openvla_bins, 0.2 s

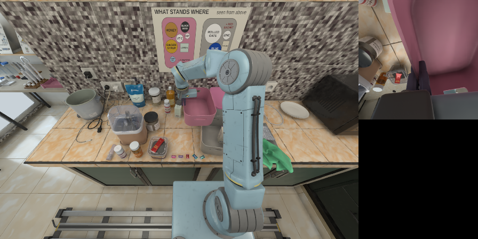R 24 -96 716, 8 66 75, 100 -7 -4, 2. Base. Head 0 49. Camera 1558, 0 -66 -75

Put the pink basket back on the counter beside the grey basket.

97 151 122 128 128 128 0 128 128 128 128 128
